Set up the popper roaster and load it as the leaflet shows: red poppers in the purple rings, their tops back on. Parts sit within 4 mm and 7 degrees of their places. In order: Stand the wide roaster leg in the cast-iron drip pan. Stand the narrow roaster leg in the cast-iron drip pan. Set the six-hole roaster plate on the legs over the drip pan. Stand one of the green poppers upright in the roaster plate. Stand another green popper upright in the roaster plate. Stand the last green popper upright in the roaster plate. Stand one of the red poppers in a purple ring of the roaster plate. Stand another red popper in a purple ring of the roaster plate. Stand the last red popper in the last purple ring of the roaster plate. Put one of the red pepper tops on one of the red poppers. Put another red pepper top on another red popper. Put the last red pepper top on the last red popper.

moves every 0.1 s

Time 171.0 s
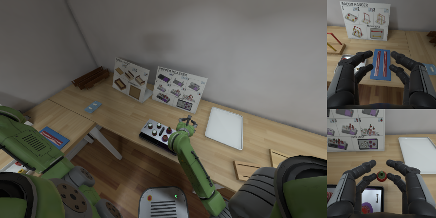C550 R536645343534555576592499460022t519481647i518519647m482520647r482480647e556635236 L325607318424557531538500593040t518528647i518472647m482472647r482528647e424615261

R441499483500487501500
R442500483500488500500
R447502484500489500500m500492498
R455505486500490501500m500492497
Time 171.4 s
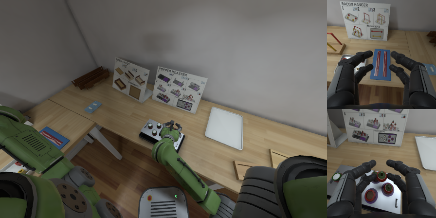C550 R512645337521555581597499475022t519481647i518519647m482520647r482481646e556635240 L325607318424558531538500593040t518528647i518472647m482472647r482528647e424615260

R471510491500493501500
R486515495r500508498
R496511498499498500500m500492497
hold
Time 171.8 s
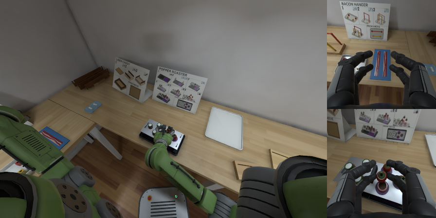C550 R504649334516555582598500481022t519481647i518519647m482520647r482480647e555636242 L325607318424558531538500593040t518528647i518472647m482472647r482528647e424615260

hold
Rm500492498r500509497
R501500498
R501503494
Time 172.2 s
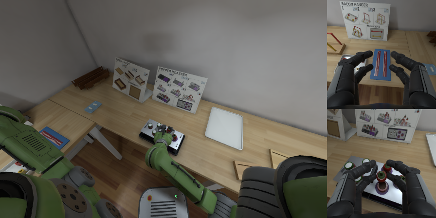C550 R504649334515556582598499482022t519481647i518519647m482520646r482480647e555636241 L325607318424558531538500593040t518528647i518472647m482472647r482528647e424615260

R500506489r500509497
R500507488500500501500
R500507490m500491498
R501507494r500510498
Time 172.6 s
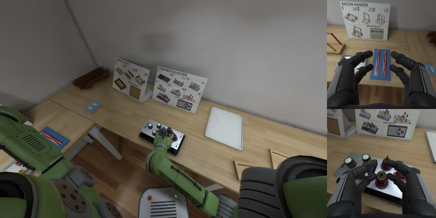C550 R503652331515556581598500482022t519481647i518519647m482520647r482480646e558636240 L325607318424558531538500593040t518528647i518472647m482472647r482528647e424615260

R501507497
R501507499m500491497r500510497
R501506499
R501504499
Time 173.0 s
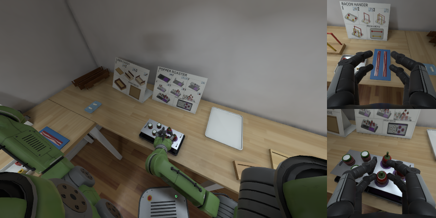C550 R503655330515556581598500482022t519481647i518519647m482520647r482481647e559636240 L325607318424558531538500593040t518528647i518472647m482472647r482528647e424615260

Rm500490497
hold
hold
Rt500495500i500505500m500496497r500504497
Rt500490500i500510500m500502498r500498498
